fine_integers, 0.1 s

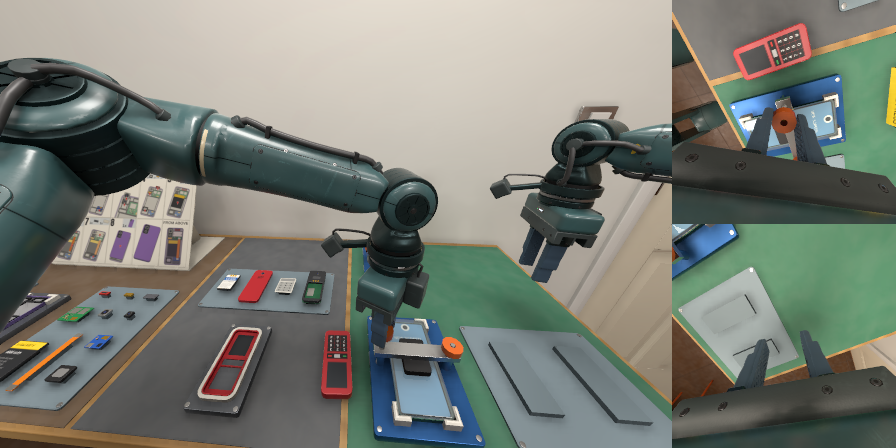R 479 -320 968, 0 0 -100, 98 -21 0, 41. L 368 -47 916, 0 0 -100, 88 -48 0, 28. Base. Camera 121 7 1207, 90 7 -43, 8 -100 0
47884,-32021,96751,24429,19747,-105,4051,36849,-4665,91584,-26954,-16047,-9,2781,0,0,0

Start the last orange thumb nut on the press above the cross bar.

47886,-32032,96729,24436,19749,-105,4051,36939,-4638,91345,-26991,-15995,-34,113,3,-4,-1
